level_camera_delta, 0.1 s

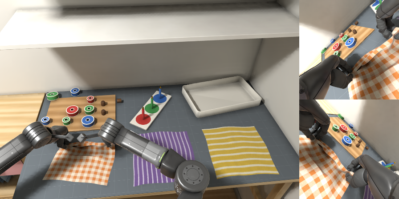R -167 829 642, 0 100 0, -27 1 96, 4, tips 16 44 121, 20 57 124, 4 68 124, -12 61 121, -28 90 109. L -353 840 642, 0 100 0, -7 0 -100, 0, tips 16 -43 121, 20 -57 124, 4 -57 124, -12 -54 122, -28 -55 109. Base. Camera 855, 0 67 74, 100 -1 0

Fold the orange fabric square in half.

R501493500500500500496t501502499i500495498m500500500r500500500l500500500 L497495496498500500501t500495498i501505499m500503499r500499500l500499500 B500500500
